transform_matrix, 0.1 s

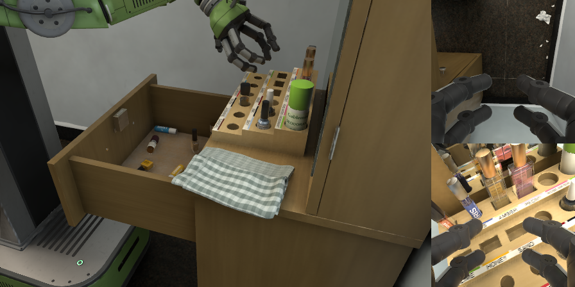R 605 121 287, 78 -19 -60, -38 -90 -21, 39, tips 18 -28 146, 18 28 147, -18 28 146, -18 -28 146. L 452 371 212, 0 0 -100, -1 100 0, 23, tips 19 20 146, 18 -19 146, -18 -19 147, -18 20 147. Base. Camera 725 -613 564, -24 78 -57, 95 30 1
right matrix: 0.502 -0.377 0.779 0.605 -0.390 -0.902 -0.185 0.121 0.772 -0.211 -0.599 0.287; gripper: 0.039; thumb: 0.018 -0.028 0.146; index: 0.018 0.028 0.147; middle: -0.018 0.028 0.146; ring: -0.018 -0.028 0.146
left matrix: -1.000 -0.007 0.002 0.452 -0.007 1.000 -0.004 0.371 -0.002 -0.004 -1.000 0.212; gripper: 0.023; thumb: 0.019 0.020 0.146; index: 0.018 -0.019 0.146; middle: -0.018 -0.019 0.147; ring: -0.018 0.020 0.147
base: 0.000 0.000 0.000

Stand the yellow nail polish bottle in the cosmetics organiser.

right matrix: 0.495 -0.538 0.682 0.560 -0.620 -0.769 -0.157 0.098 0.609 -0.345 -0.715 0.263
left matrix: -1.000 -0.007 0.003 0.453 -0.007 1.000 -0.003 0.371 -0.003 -0.003 -1.000 0.212; thumb: 0.019 0.019 0.146
